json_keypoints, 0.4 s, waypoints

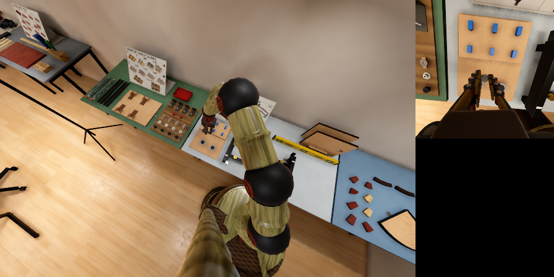R 449 423 121, 1 1 -100, 15 -99 -1, 17. Base. Camera 30 225 1052, 36 18 -92, 44 -90 0
{"arm": {"points": [448.2, 422.1, 240.5, 446.2, 442.0, 120.7, 451.8, 404.9, 120.3]}, "base": [0.0, 0.0, 0.000]}

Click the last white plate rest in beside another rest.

{"arm": {"points": [424.4, 269.6, 240.7, 424.2, 279.7, 120.7, 426.1, 259.8, 120.7]}, "base": [0.0, 0.1, 0.000]}
